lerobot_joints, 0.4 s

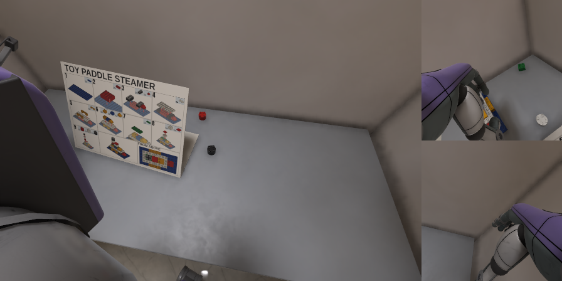R joints 131 44 -62 95 -101 107 -133, 494 -192 599, 0 0 -100, 100 0 0, 96, tips 15 -12 123, 21 106 124, 4 106 125, -13 107 122. L joints 5 43 59 92 11 -91 59, 211 727 210, 16 2 -99, 26 -97 2, 29, tips 16 -16 107, 16 -77 108, 7 -43 74, -10 -40 66. Torso joints 475. Base. Head 30 55. Camera 127 36 614, 50 29 -82, 50 -87 0
{"right_j1.pos": 131.1, "right_j2.pos": 43.8, "right_j3.pos": -61.8, "right_j4.pos": 95.5, "right_j5.pos": -100.6, "right_j6.pos": 107.3, "right_j7.pos": -132.9, "right_grip.pos": 100, "right_thumb_x.pos": 14.9, "right_thumb_y.pos": -12.1, "right_thumb_z.pos": 123.1, "right_index_x.pos": 21.1, "right_index_y.pos": 105.7, "right_index_z.pos": 124.2, "right_middle_x.pos": 4.0, "right_middle_y.pos": 106.3, "right_middle_z.pos": 125.3, "right_ring_x.pos": -12.5, "right_ring_y.pos": 106.7, "right_ring_z.pos": 121.6, "left_j1.pos": 5.5, "left_j2.pos": 42.7, "left_j3.pos": 58.6, "left_j4.pos": 91.6, "left_j5.pos": 11.3, "left_j6.pos": -90.7, "left_j7.pos": 58.8, "left_grip.pos": 30, "left_thumb_x.pos": 15.8, "left_thumb_y.pos": -16.2, "left_thumb_z.pos": 106.8, "left_index_x.pos": 16.2, "left_index_y.pos": -76.9, "left_index_z.pos": 107.7, "left_middle_x.pos": 6.6, "left_middle_y.pos": -43.2, "left_middle_z.pos": 74.5, "left_ring_x.pos": -9.8, "left_ring_y.pos": -40.1, "left_ring_z.pos": 65.8, "t1.pos": 475.4, "forward.pos": 0.0, "left.pos": 0.0, "turn_left.pos": 0.0, "pan.pos": 30.0, "tilt.pos": 55.0}

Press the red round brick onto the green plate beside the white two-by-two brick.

{"right_j1.pos": 131.1, "right_j2.pos": 43.8, "right_j3.pos": -61.8, "right_j4.pos": 95.5, "right_j5.pos": -100.5, "right_j6.pos": 107.3, "right_j7.pos": -132.9, "right_grip.pos": 100, "right_thumb_x.pos": 14.9, "right_thumb_y.pos": -12.0, "right_thumb_z.pos": 123.1, "right_index_x.pos": 21.1, "right_index_y.pos": 105.6, "right_index_z.pos": 124.2, "right_middle_x.pos": 3.9, "right_middle_y.pos": 106.3, "right_middle_z.pos": 125.3, "right_ring_x.pos": -12.6, "right_ring_y.pos": 106.7, "right_ring_z.pos": 121.6, "left_j1.pos": 13.8, "left_j2.pos": 44.4, "left_j3.pos": 49.3, "left_j4.pos": 103.0, "left_j5.pos": 14.9, "left_j6.pos": -101.0, "left_j7.pos": 63.1, "left_grip.pos": 30, "left_thumb_x.pos": 15.6, "left_thumb_y.pos": -16.1, "left_thumb_z.pos": 106.7, "left_index_x.pos": 16.2, "left_index_y.pos": -77.0, "left_index_z.pos": 107.7, "left_middle_x.pos": 6.6, "left_middle_y.pos": -43.2, "left_middle_z.pos": 73.7, "left_ring_x.pos": -9.8, "left_ring_y.pos": -40.1, "left_ring_z.pos": 65.9, "t1.pos": 475.3, "forward.pos": -0.1, "left.pos": 0.2, "turn_left.pos": 0.0, "pan.pos": 30.0, "tilt.pos": 54.9}
